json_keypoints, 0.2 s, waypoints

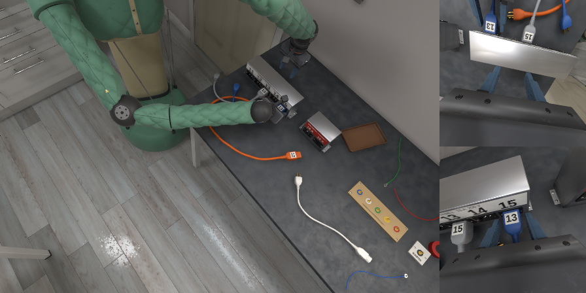R 559 576 49, -30 68 -67, 92 40 0, 52. L 452 616 179, 0 0 -100, -92 -40 0, 51. Base. Camera 1079 91 1053, -37 16 -91, 26 96 6
{"right": {"points": [595.0, 494.0, 129.1, 526.2, 561.4, 48.9, 592.2, 590.2, 48.8]}, "left": {"points": [452.2, 616.0, 298.5, 419.7, 602.0, 178.4, 485.2, 630.4, 178.6]}, "base": [0.0, 0.0, 0.000]}

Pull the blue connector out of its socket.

{"right": {"points": [595.1, 495.6, 129.4, 549.8, 572.8, 48.9, 568.1, 580.9, 48.9]}, "left": {"points": [452.6, 617.0, 298.4, 419.6, 602.3, 178.5, 485.2, 630.6, 178.2]}, "base": [0.2, -0.2, 0.000]}
